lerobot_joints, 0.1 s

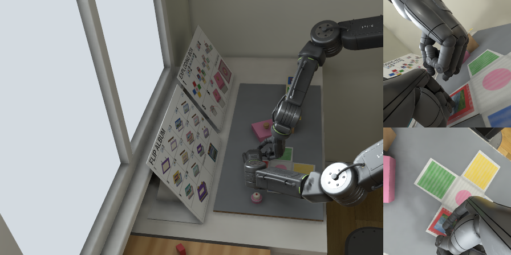R joints 81 9 -114 80 65 -60 -87, 553 -1 827, 81 -9 -58, -57 13 -81, 6, tips 13 26 104, 13 52 106, 5 37 63, -8 34 55, -18 33 50. L joints 49 21 -71 52 128 -43 -90, 570 21 779, 9 -41 -91, -20 89 -42, 0, tips 17 -37 67, 15 -39 104, 5 -37 63, -9 -34 55, -19 -32 50. Torso joints 742. Base. Camera 391 1156 1901, 26 -73 -63, -96 -25 -10
{"right_j1.pos": 80.6, "right_j2.pos": 8.6, "right_j3.pos": -113.7, "right_j4.pos": 80.4, "right_j5.pos": 64.7, "right_j6.pos": -60.5, "right_j7.pos": -86.8, "right_grip.pos": 8, "right_thumb_x.pos": 12.8, "right_thumb_y.pos": 25.7, "right_thumb_z.pos": 104.0, "right_index_x.pos": 12.8, "right_index_y.pos": 52.3, "right_index_z.pos": 105.5, "right_middle_x.pos": 5.5, "right_middle_y.pos": 37.0, "right_middle_z.pos": 62.5, "right_ring_x.pos": -7.9, "right_ring_y.pos": 33.9, "right_ring_z.pos": 55.2, "right_little_x.pos": -17.9, "right_little_y.pos": 32.6, "right_little_z.pos": 50.0, "left_j1.pos": 49.4, "left_j2.pos": 21.0, "left_j3.pos": -70.5, "left_j4.pos": 52.0, "left_j5.pos": 127.5, "left_j6.pos": -43.2, "left_j7.pos": -90.1, "left_grip.pos": 0, "left_thumb_x.pos": 17.4, "left_thumb_y.pos": -37.1, "left_thumb_z.pos": 67.3, "left_index_x.pos": 14.7, "left_index_y.pos": -38.7, "left_index_z.pos": 104.0, "left_middle_x.pos": 5.1, "left_middle_y.pos": -36.8, "left_middle_z.pos": 62.8, "left_ring_x.pos": -8.6, "left_ring_y.pos": -33.6, "left_ring_z.pos": 55.2, "left_little_x.pos": -18.9, "left_little_y.pos": -32.4, "left_little_z.pos": 50.0, "t1.pos": 742.4, "forward.pos": 0.0, "left.pos": 0.0, "turn_left.pos": 0.0}

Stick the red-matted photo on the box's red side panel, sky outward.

{"right_j1.pos": 82.4, "right_j2.pos": 11.5, "right_j3.pos": -113.8, "right_j4.pos": 87.2, "right_j5.pos": 63.6, "right_j6.pos": -62.2, "right_j7.pos": -83.5, "right_grip.pos": 16, "right_thumb_x.pos": 12.8, "right_thumb_y.pos": 20.7, "right_thumb_z.pos": 105.0, "right_index_x.pos": 12.8, "right_index_y.pos": 57.3, "right_index_z.pos": 105.5, "right_middle_x.pos": 5.5, "right_middle_y.pos": 36.9, "right_middle_z.pos": 62.5, "right_ring_x.pos": -8.0, "right_ring_y.pos": 34.0, "right_ring_z.pos": 55.3, "right_little_x.pos": -17.8, "right_little_y.pos": 32.6, "right_little_z.pos": 50.0, "left_j1.pos": 49.9, "left_j2.pos": 21.1, "left_j3.pos": -70.9, "left_j4.pos": 52.0, "left_j5.pos": 127.2, "left_j6.pos": -44.6, "left_j7.pos": -90.2, "left_grip.pos": 0, "left_thumb_x.pos": 18.2, "left_thumb_y.pos": -37.7, "left_thumb_z.pos": 68.0, "left_index_x.pos": 14.7, "left_index_y.pos": -37.7, "left_index_z.pos": 104.0, "left_middle_x.pos": 5.1, "left_middle_y.pos": -36.8, "left_middle_z.pos": 62.7, "left_ring_x.pos": -8.6, "left_ring_y.pos": -32.9, "left_ring_z.pos": 55.9, "left_little_x.pos": -18.5, "left_little_y.pos": -32.1, "left_little_z.pos": 50.6, "t1.pos": 742.1, "forward.pos": 0.0, "left.pos": 0.0, "turn_left.pos": 0.0}
